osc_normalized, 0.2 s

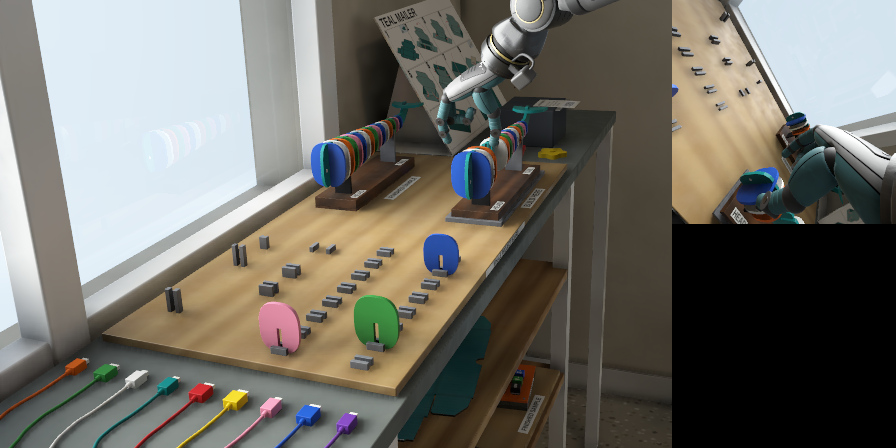R 527 -147 152, 1 -26 -97, 100 1 0, 36, tips 13 6 104, 12 72 105, 5 37 62. Base. Camera 167 987 457, 43 -84 -34, -90 -43 -6

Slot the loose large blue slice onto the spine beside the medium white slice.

[-0.016, 0.282, -0.097, 0.000, 0.000, 0.000, 0.12, 0.000, 0.000, 0.000, 0.000, 0.000, 0.000, 0.000, 0.000, 0.000, 0.000, 0.000, 0.000]
